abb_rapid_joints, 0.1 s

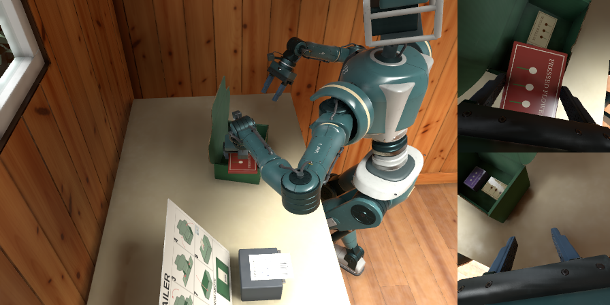R joints 53 30 -55 110 -110 78 -9, 442 -7 127, 14 55 -82, 97 -26 -1, 60. L joints 82 109 -91 137 96 -60 -26, 295 338 130, 27 -32 -91, -77 -64 0, 94. Torso joints 353. Base. Camera -298 1058 1023, 49 -54 -69, -75 -66 -2
T_ROB_R: MoveAbsJ [53.3,30.0,-55.1,110.4,-110.3,78.0,-9.1], vmax, fine, tool0;
T_ROB_R: g_MoveTo 60.3;
T_ROB_L: MoveAbsJ [82.1,109.1,-90.7,137.1,96.4,-59.9,-25.7], vmax, fine, tool0;
T_ROB_L: g_MoveTo 94.3;
Set_torso [353.0];
Set_base [0.0,0.0,0.0];

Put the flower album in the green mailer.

T_ROB_L: MoveAbsJ [81.3,96.1,-88.6,135.3,92.6,-60.0,-17.2], vmax, fine, tool0;
T_ROB_L: g_MoveTo 84.5;
Set_base [0.1,0.0,0.0];
